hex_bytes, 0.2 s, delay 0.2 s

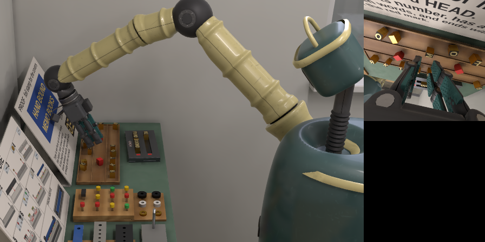R -239 928 1762, 47 88 1, -3 1 100, 24. Base. Camera 997, 2 43 90, 100 -5 0

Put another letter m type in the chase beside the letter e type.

80C80782D800800800C8C800800800
